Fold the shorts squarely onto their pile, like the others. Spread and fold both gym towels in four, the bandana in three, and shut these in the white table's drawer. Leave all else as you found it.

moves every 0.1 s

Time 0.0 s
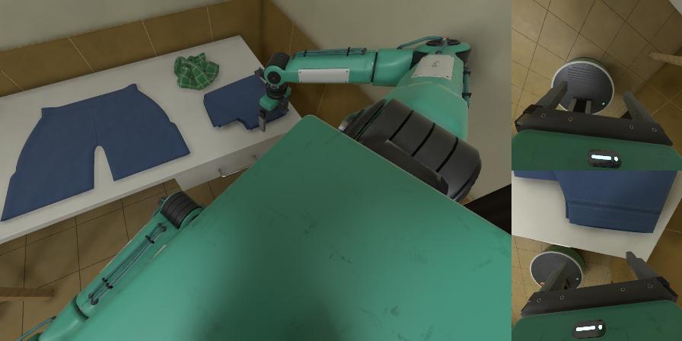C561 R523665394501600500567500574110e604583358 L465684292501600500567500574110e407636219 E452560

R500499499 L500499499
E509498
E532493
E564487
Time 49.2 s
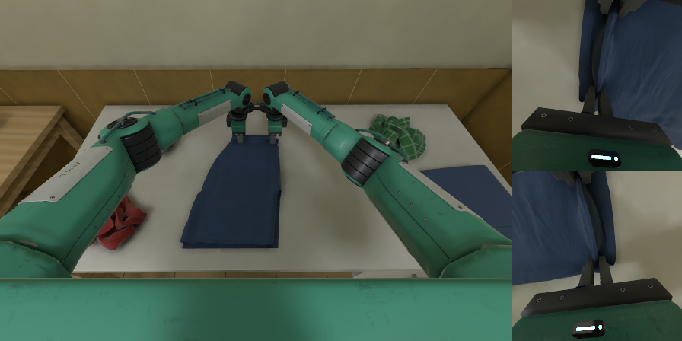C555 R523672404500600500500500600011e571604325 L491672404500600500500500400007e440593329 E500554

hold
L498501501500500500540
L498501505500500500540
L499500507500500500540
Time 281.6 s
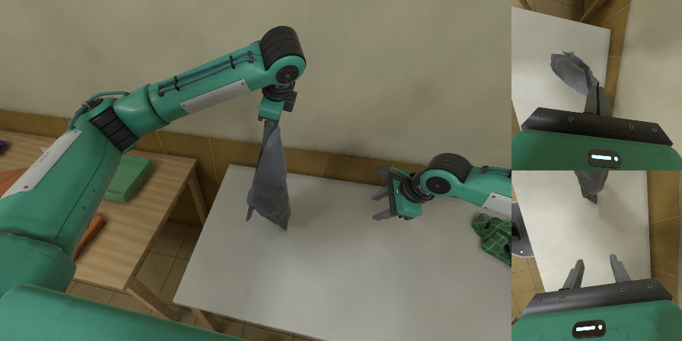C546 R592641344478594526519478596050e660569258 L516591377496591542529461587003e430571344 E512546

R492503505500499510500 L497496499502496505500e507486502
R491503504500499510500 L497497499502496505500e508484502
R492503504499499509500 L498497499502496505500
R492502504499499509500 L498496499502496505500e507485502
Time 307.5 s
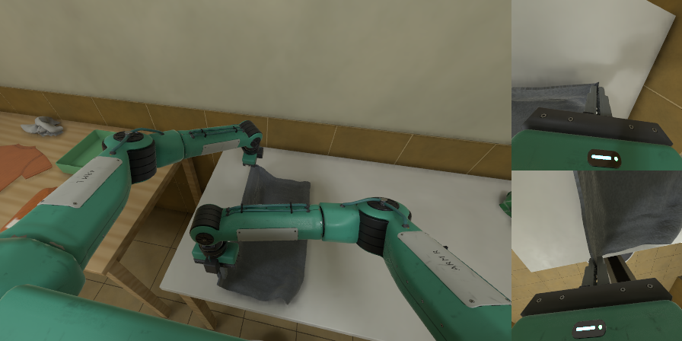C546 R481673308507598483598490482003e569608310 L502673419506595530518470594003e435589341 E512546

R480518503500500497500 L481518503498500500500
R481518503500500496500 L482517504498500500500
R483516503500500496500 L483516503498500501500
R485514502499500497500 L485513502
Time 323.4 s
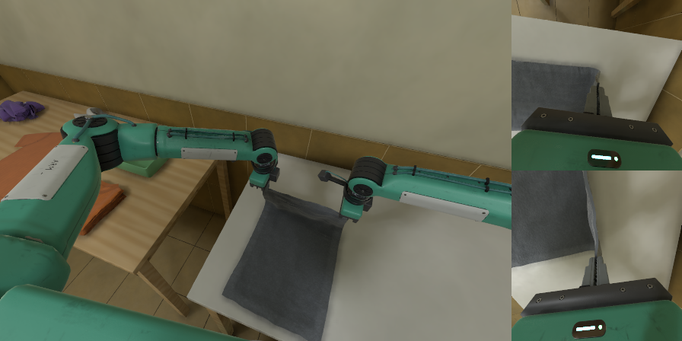C546 R572652344507598517537482591003e644577285 L514652370508598517541482589003e421579341 E512546

R488489469502501499500 L488489471502501499500e483495496
R487491469 L488492469502502499500e482498495
R488493471501500499500 L488493471501502499500e484499495
R493496482 L492496482e491500497
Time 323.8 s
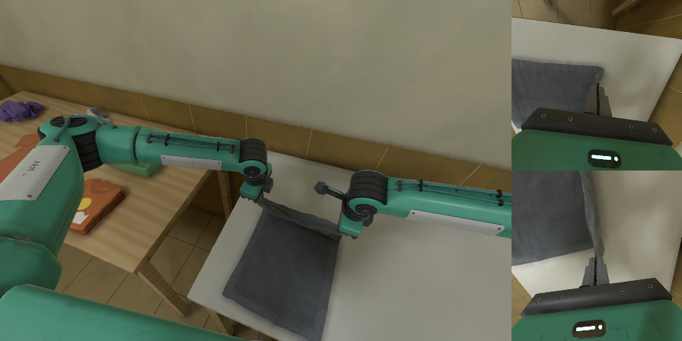C546 R567649332508598519537479590003e646577283 L509649358510598519543479588003e413577339 E512546

R498498493 Le499499500
hold
hold
hold
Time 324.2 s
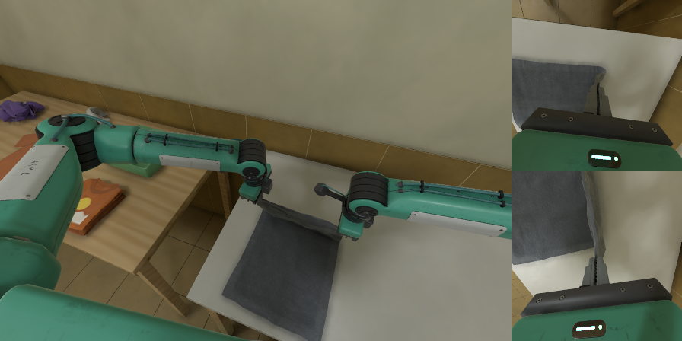C546 R567649332508598519538479590003e645577283 L509649357510598518543479588003e412577339 E512546

hold
R498499499 L499498498
R498499499
hold
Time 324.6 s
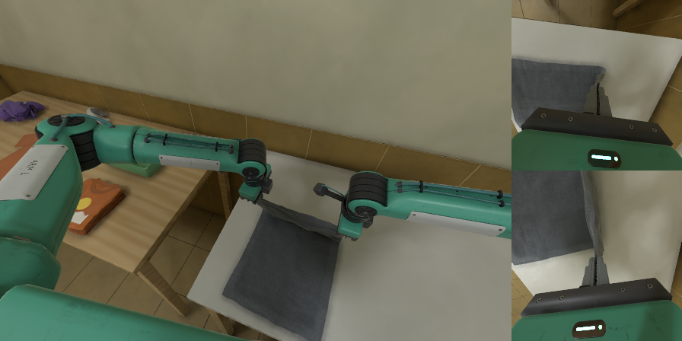C546 R567648332508598519538479590003e645577283 L509648357510598519543479588003e412577339 E512546

R499500499501500500500
hold
L500499499501501500500
R499499497 L499499497
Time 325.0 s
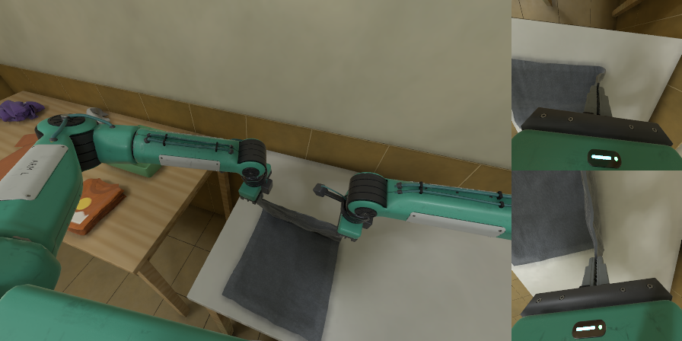C546 R567649331508598520538479590003e645577283 L509648357510598519544479587003e412577339 E512546

R495498486501501499500 L495498486501501500500
R490498474 L490498475501501500500
R487500469502500499500 L487500470502502499500
R487502468502500499500 L487503469502502499500
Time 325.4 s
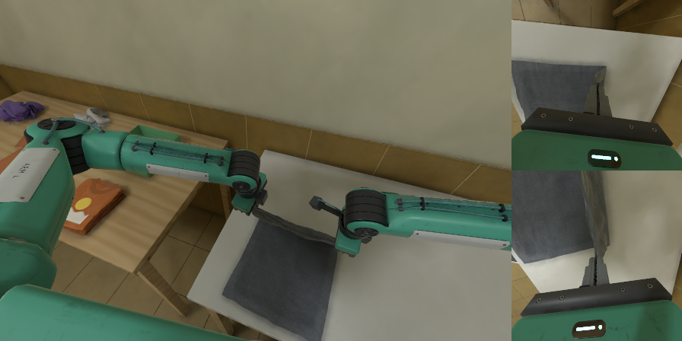C546 R563649321509597522538476589003e645579283 L504648347511597521545476586003e407578337 E512546

R488505469502501499500 L488507469501502499500e489505494
R488508470 L488509470501502499500e489505494
R488510470501501499500 L488510471502502499500e490509493
R488511470502501499500 L488511471
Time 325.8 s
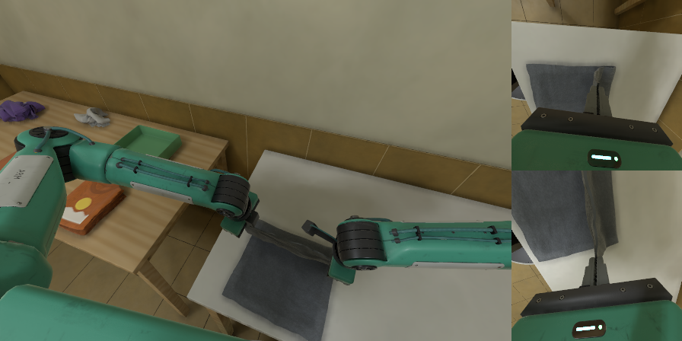C546 R557653308511596524539474588003e643584284 L499653334513596523547473584003e402581334 E512546

R489512471e491515505 L489511471502502499500e489522488
R489513471502500499500e490516505 L489512472e486532484
R489514472e489519504 L489515474501501499500e486537480
R489516474501501499500e488521503 L489517475502502499500e486538477
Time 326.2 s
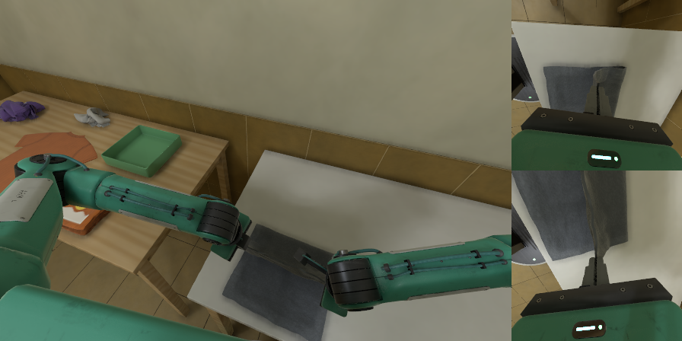C546 R553659296512596526539471587003e638592286 L495659322515596525548471583003e397593328 E512546

R490518475502501499500e488522502 L490518476e486537475
R491520475 L490520476502501499500e487535472
R491522476501501500500 L490523477e487535469
R491523477501501499500 L491523477501502500500e487533467
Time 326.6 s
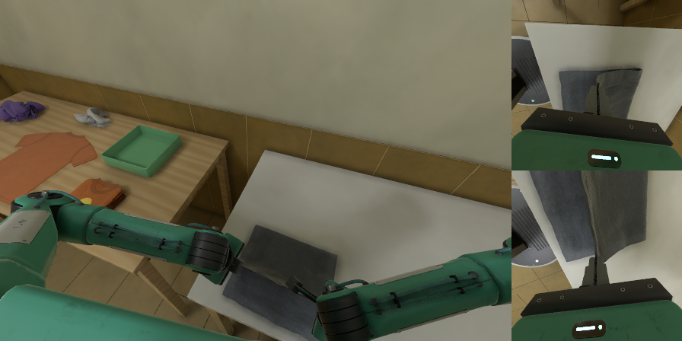C546 R549668286513595528540469586003e633603287 L490669312516595526550469581003e391609315 E512546

R492523478502500499500 L492523478502502499500e488530466
R493522479 L492523480502501499500e488527465
R493521481501501500500 L493521482501501500500e490521469
R494520484 L494519485501501500500e492512478
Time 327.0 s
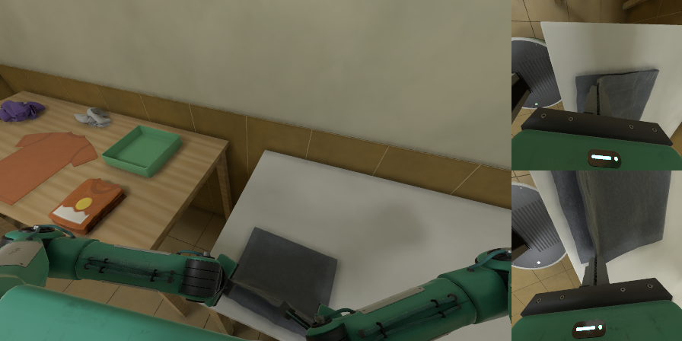C546 R546679277514594530540467585003e627613285 L487678304518594528551467580003e386621301 E512546

R496518487501500499500 L495517488501501499500e494506487
R497515489 L496515490501501499500e496504491
R497511491 L497512492e498504491
R498508493 L498509493e498505489
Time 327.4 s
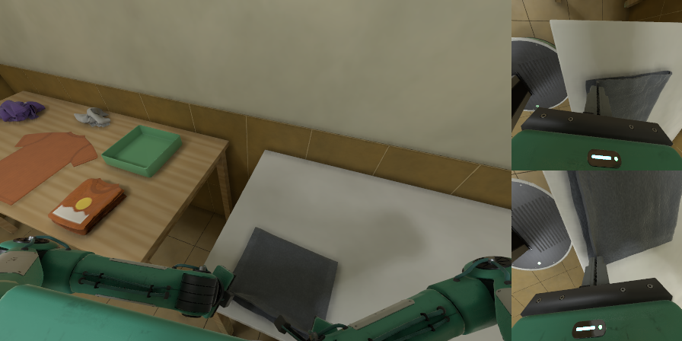C546 R544685273515594531540466585003e624619283 L486685300519594528551466579003e384623295 E512546

R499506495 L499506495e498506489
R499503497 L499503497e498505491
hold
R500500499501501500500
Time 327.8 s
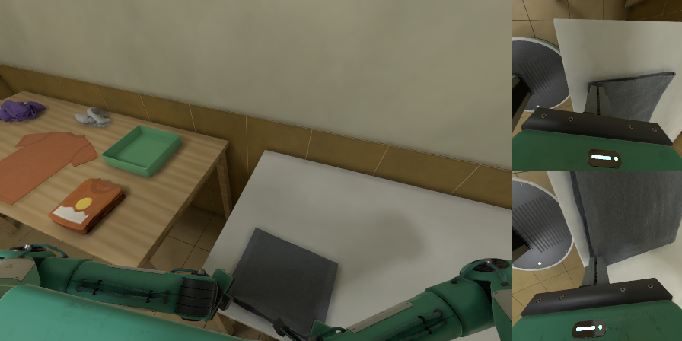C546 R544686272515594531540466585003e623620283 L485686300519594528551466579003e383625291 E512546

hold
R500500499500500500500
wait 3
R501499499 L501500499
R502500499
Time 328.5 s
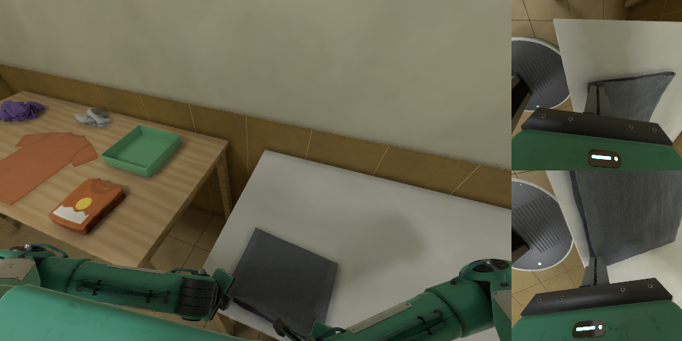C546 R544686272515594531540466585003e623620283 L485686300519594528551466579003e383625292 E512546

hold
hold
hold
E493508
E475529
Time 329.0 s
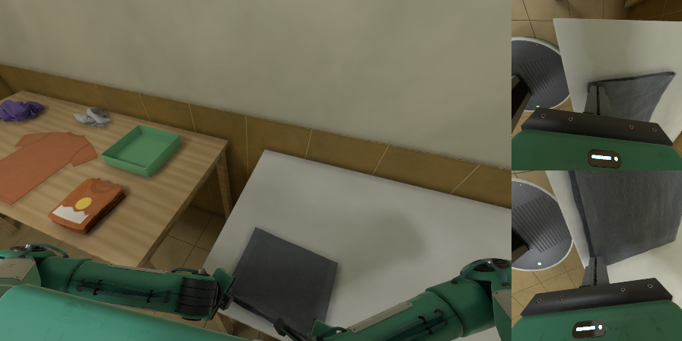C547 R544686273515594531540466585003e623620283 L485686300519594529551466579003e383625291 E511546

E454554
E444567
E452557
hold
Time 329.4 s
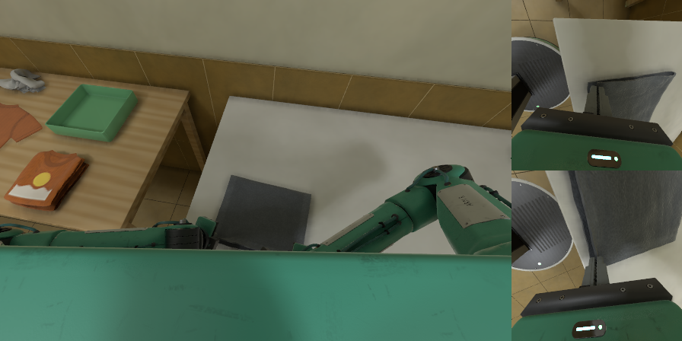C560 R535682282508594533522466591003e610615308 L472682296513594532534466588003e373621268 E500560

hold
hold
hold
hold
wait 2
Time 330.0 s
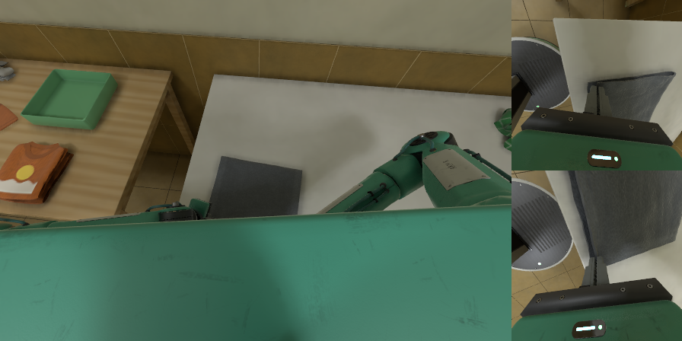C563 R532681284507594534518466592003e606614313 L469681296511594532530466589003e372620262 E497563

R500499499499500500539 L500499498499500501539
R500498498498500500500 L500498497
R500497497498500501500 L501497498498500501500
R500496497498500501500 L501496498497500501500
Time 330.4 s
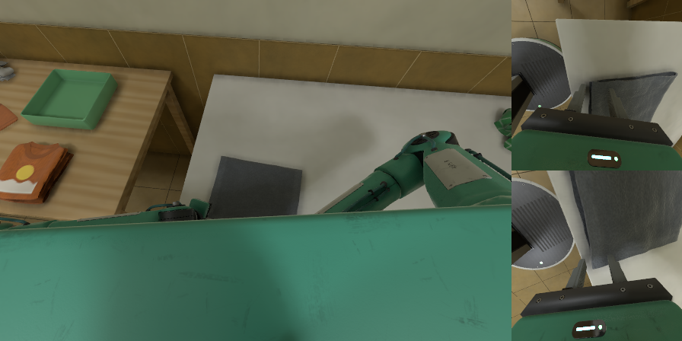C563 R532680283506595531518468593042e607614313 L469680295510595530530468590042e372620263 E497563

R500496497497500501500 L500496498
R500495498 L500495497498500501500
R501495498498500500500 L500495497497500501500
R501495498497500500500 L501495498
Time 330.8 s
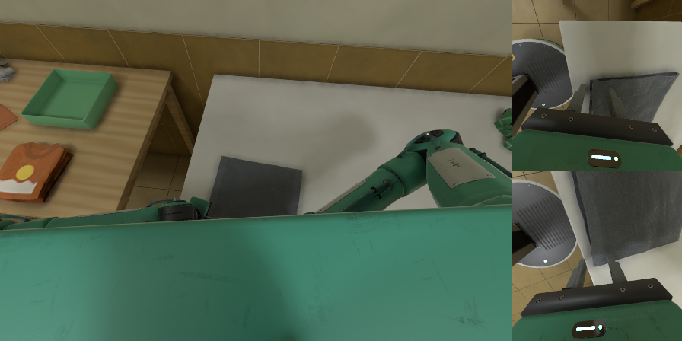C563 R532678282505596528518472594042e608613313 L469678294509596527531472591042e372620264 E497563

R500496499 L501496499499500500500
hold
L500499499
hold
R500497499 L500497499499500501500
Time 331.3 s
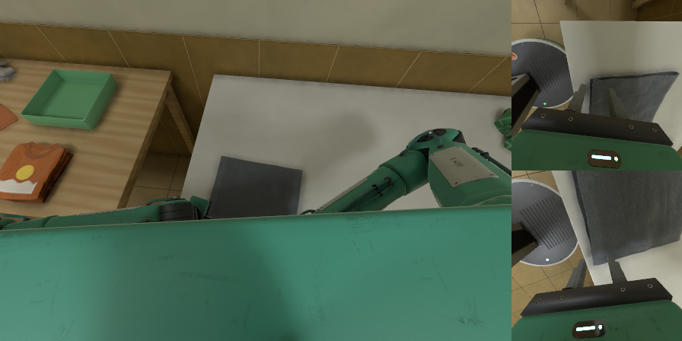C563 R532677282505596526518473595042e609612314 L469677294509596526531473591042e372620264 E497563

R501482500498502501500 L500480499497501501500
R501468501495504501500 L501465499496503502500e500492517
R501472502495506501500 L502468500496506502500e502491520
R501484502496509501500 L504479502496508502500e504494518
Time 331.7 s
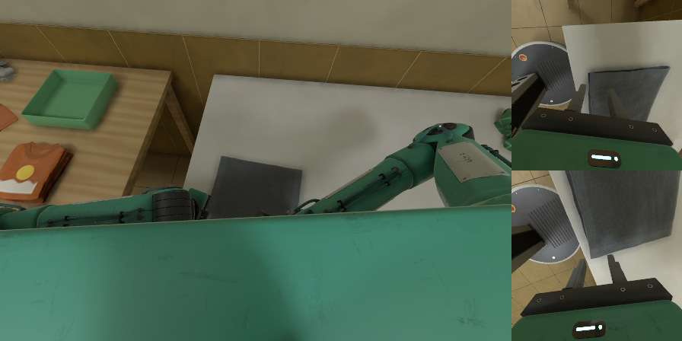C563 R532668283505598520524479595042e611609315 L469667294508598520536478591042e373617270 E497563

R502492502497513501500 L508487504497511502500e508497519
R502496501498515502500 L514491507498513502500e512499522
R502498501498516502500 L520493511498514502500
R503499501498516501500 L525494514498515502500
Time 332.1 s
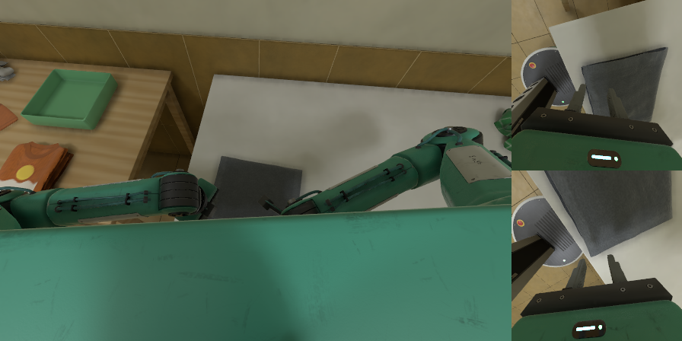C563 R533665284507599515544484588042e614610312 L475662298508599515553483583042e378617280 E497563

R503499502499516501500e505502495 L528495516498515501500
R502498502499516501500 L530495518498514501500
R502498501498516501500 L532496519498514502500
R502499501498517502500 L534497519498515502500e534498532
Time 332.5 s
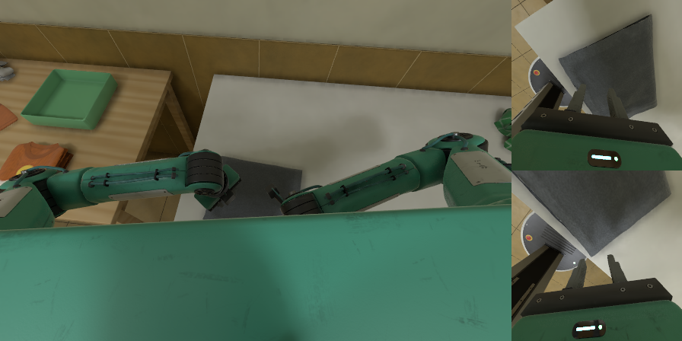C564 R534665285509599510565486575042e616611309 L487660306509599510570487570042e391618293 E497563

R502500501498517502500 L534497518499515501500e532496529
R501500501498516501500 L532497518499514501500e531495525
R501499501499516501500 L530499517499514502500e530495523
R501499501500516502500 L528499516499515502500
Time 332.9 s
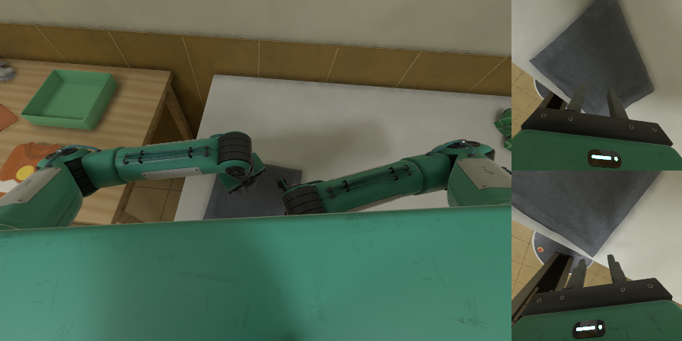C564 R534665286508599506582490556042e619613306 L502660314508600506585490552042e405616304 E497563

R501500501500516502500 L528500515499515502500
R500499502499516503500 L528500516499515502500
R501500501499516503500 L529500516500515502500
R501500501500516502500 L529501516500515502500
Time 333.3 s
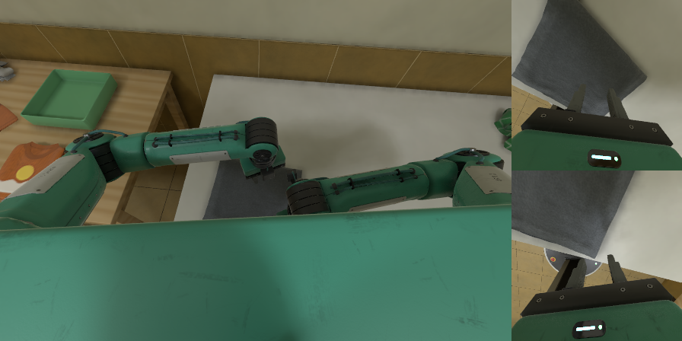C564 R535665287506600503594494534042e622615301 L514660321505600503595494532042e419614312 E497563

R500500501500516502500 L530502517500515502500
R500500501500516502500 L530502517499515502500e533489514
R500501501499517502500 L531502517500515502500e534488513
R500501502499517502500 L531503517500515501500e534489510
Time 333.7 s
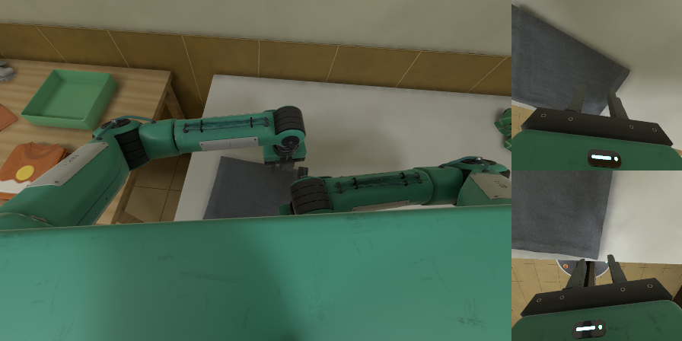C564 R535665288503600501599497510042e625617297 L528662329502600501600498509042e434609318 E497563

R500501501500516502500 L530504517500515502500
R499501501500515502500 L529504516500514502500
R499501500500509502500e504499497 L518502509500509501500
hold
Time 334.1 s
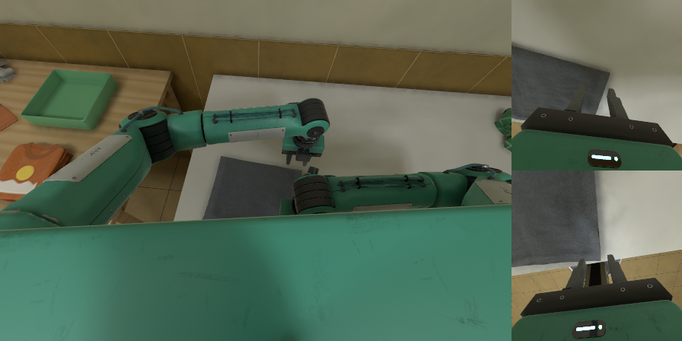C564 R535666288500600500599500489042e626618294 L539664336499600500599501489042e447606321 E497563

hold
hold
L499499499
hold
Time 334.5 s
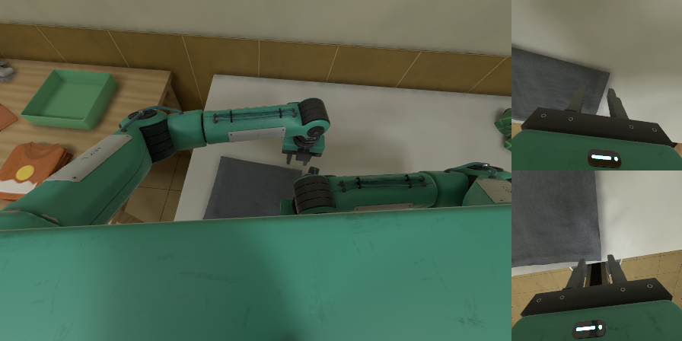C564 R535666288500600500599500489042e627617294 L539664336500600500599500489042e447606321 E497563

R500502498500501501500 L502502499500501500500
R498506497500502502500 L504509497500502502500
R497510497501502503500 L505514496501502503500
R497511497501502503500 L505515496501502503500
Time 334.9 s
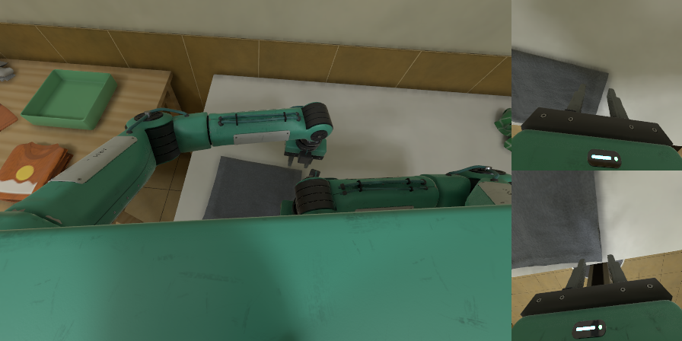C564 R534669288497600501599503487042e628618292 L541667335497600500599503487042e451607320 E497563

R497512497501503503500 L504514496501503504500
R497513498501503504500 L503515497501503504500
R498513498500502504500 L503515498501502503500
R498513498500502503500 L501515498500502503500
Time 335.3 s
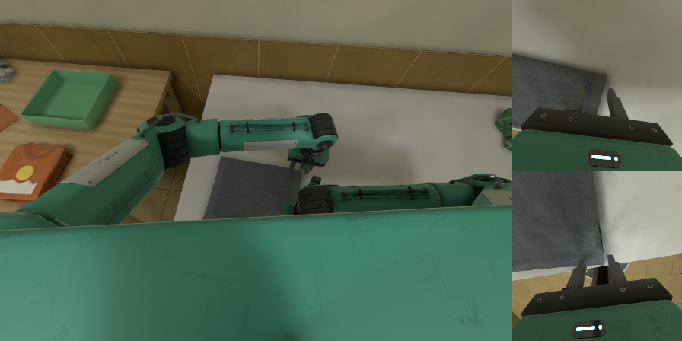C564 R534675287492600501598508483042e630619287 L543675335492600502598509483042e456608318 E497563

R498514499501502503500 L500515498500502503500
R498515499501502502500 L499515499501502502500
R499515499 L499515499e505503498
R499515499 L499515499e504503497
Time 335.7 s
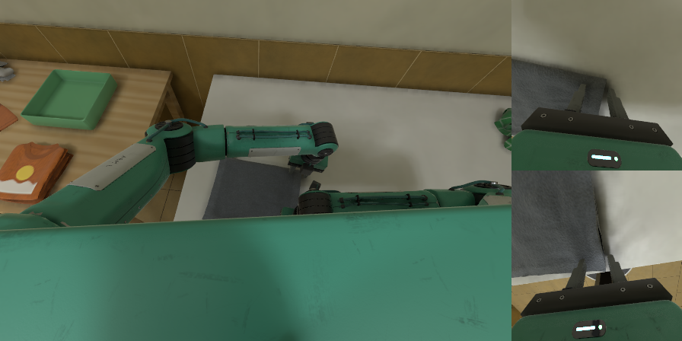C564 R533681287489599502597511481042e631620284 L543682334488599503597512481042e459610317 E497563

R499512500 L499512500e503503497
R499505499
R500502499 L499502499
hold
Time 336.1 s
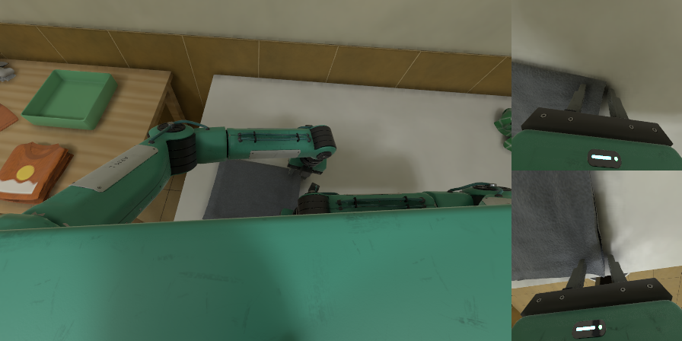C563 R533684287489599503597512481041e631621284 L543684335488599503597512481042e460611317 E497563

hold
R498502499500500503497 L498502499500500503497
R497501500501500505500 L496501500501500505500
R495502500502500506500 L495502500501500507500
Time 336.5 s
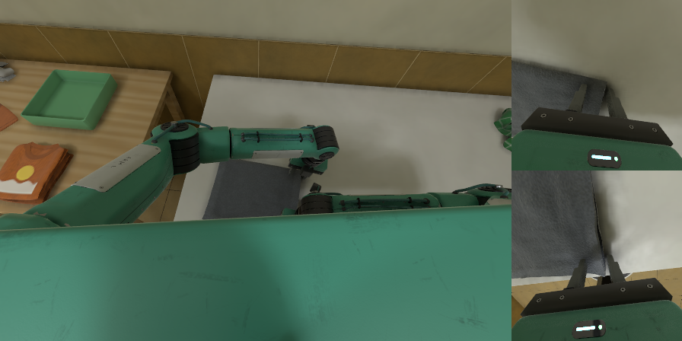C563 R533684288484599503597516481039e633620283 L543684335484599503597516481039e461610317 E497563

R495502500502500507497 L494502500501500507497
R494502500501500508500 L493502500502500507500
R492502501501500508500 L492502500502500507497
R491503501502500508500e508495495 L491503501501500508500
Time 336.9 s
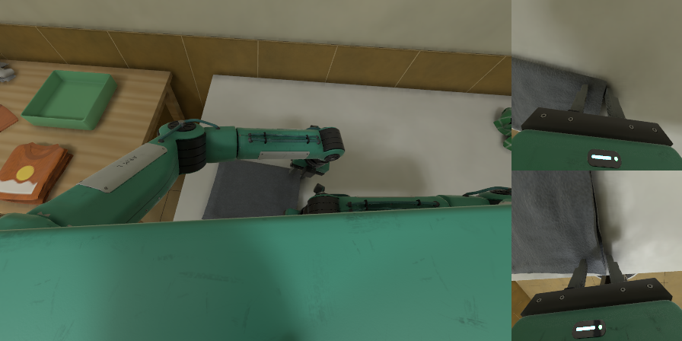C563 R532684288476597505595524481037e636618280 L542684335475597505595525481034e464609317 E497563

R490503501502500509500 L492503501501500508497
R489504501502500510500 L491503501502500509500
R490504501502500510497 L491504501502500508497
R490505501502500510500 L490504501502500509500
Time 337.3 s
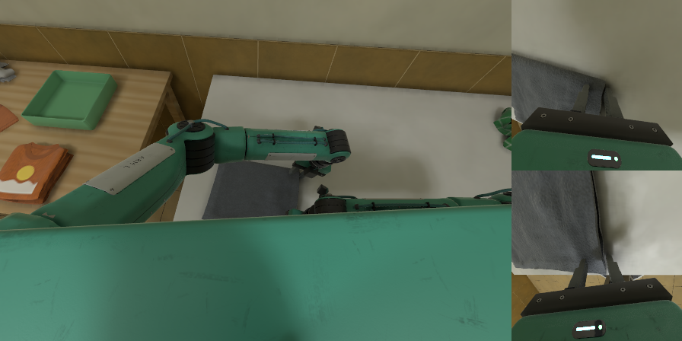C563 R531683288467594506592534482034e639615278 L541683335466594507592534482030e469608316 E497563

R489505502502500510500 L491505501501500508497
L490505501501500506500
L492505501501499503497
hold
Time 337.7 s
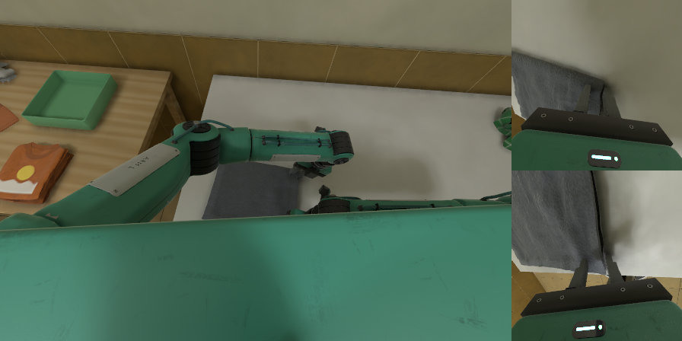C563 R531683288464593507591537482034e641614277 L540683336462592508590539482024e472607316 E497563

L493505501500500502497
hold
L494504501501500502497
hold
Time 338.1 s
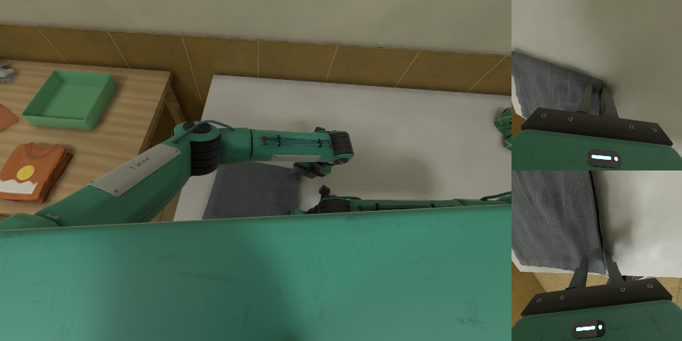C563 R531683288464593507591537482034e641614277 L540683336461592508590540482018e472607315 E497563

L495504501500500501497
hold
R490506501501500504494 L496503500501500501495
hold
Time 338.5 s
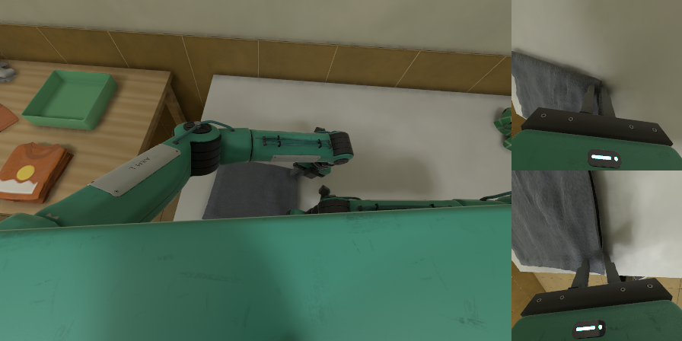C563 R531683288463593507591537482030e641614277 L540684336460591508590541482011e473608315 E497563

R492506501501500504494 L496502500500500500497
hold
R495504500501501503494 L497502500500500500497
hold
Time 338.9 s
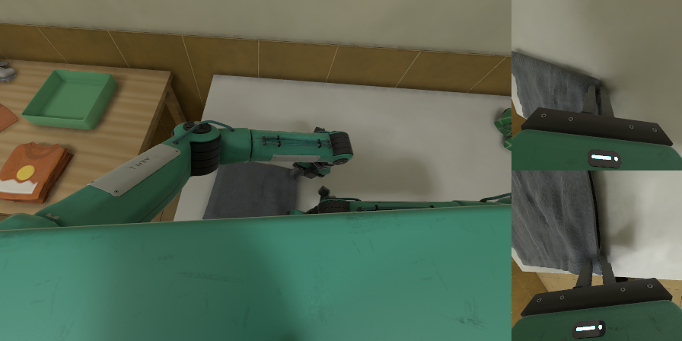C563 R530683288462592508590539482017e641614276 L539684336460591508590541482008e473608315 E497563

R496504500500500502494
hold
R496503500501500501496
hold
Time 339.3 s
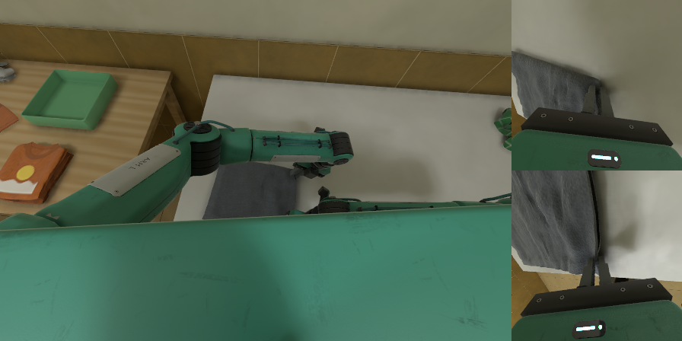C563 R530684288461592508590540482009e641614275 L539684336460591508589541482007e473607315 E497563

R497502500500500501497
hold
hold
R499499499 L499499499500500500500
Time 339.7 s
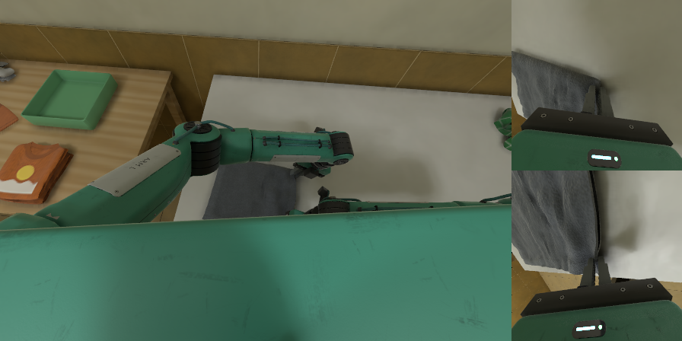C563 R530684288460591508589541482007e642614275 L540684335459591508589541482007e473607315 E497563

hold
R500501500
L500502499500500499497
L500502499500500499504
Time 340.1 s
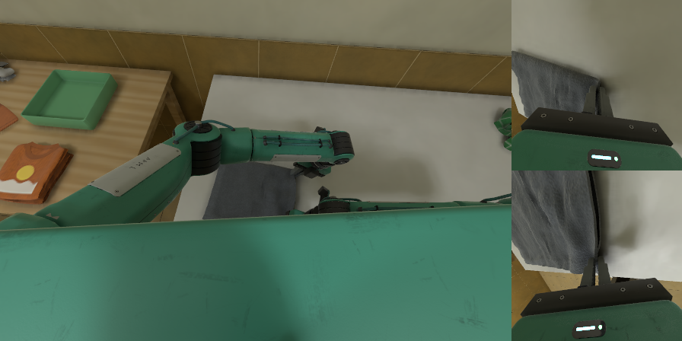C563 R530683288460591508589541482007e642614275 L540683335459591508589542483006e474607315 E497563

hold
hold
R500495499 L499496499
R500489499 L499490499
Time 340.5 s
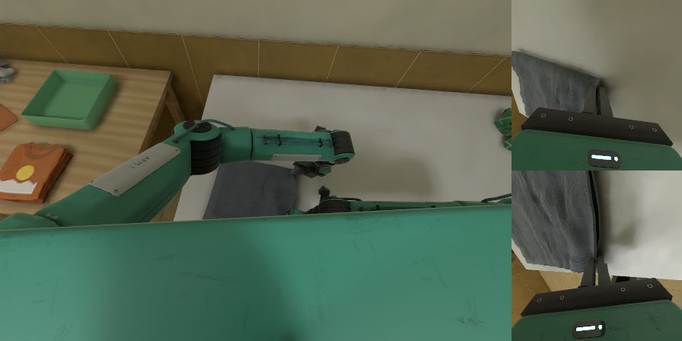C563 R530682288460591508589541482005e642614275 L539682335459591508589541483005e473607315 E497563

R500487499500500498504 L500487499499500498504
R500486499499500497500 L500485499499500497500
R498485499498500496504 L499484499499500496504
R498485499498500496500 L498485499498500496500
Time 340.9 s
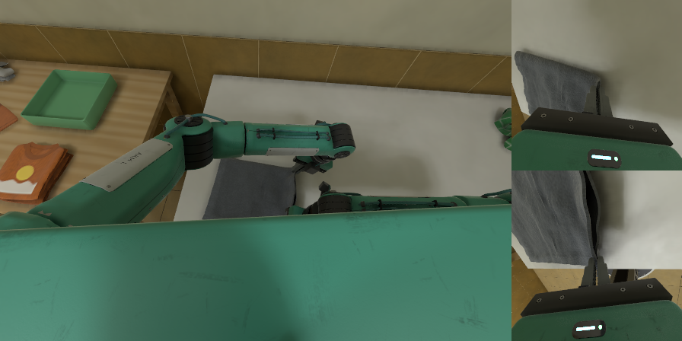C564 R529676288464593506591537482005e641614277 L539676335464593506591537482004e470605317 E497563

R497486499499500496500 L498486499498500496500
R498486499499500496500 L497486499498500496500
R497486499498500496500 L497486499498500495500
R497487499498499496500 L496487500499500496500
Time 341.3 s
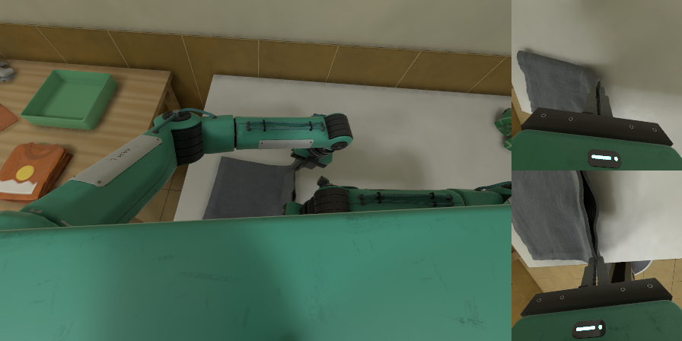C564 R529670288469595504593531481005e638615281 L538670335470595504593530481004e464604319 E497563

R498493499499499497500 L498492499499500497500
R499498499 L499497499
L499499499500500500500
hold
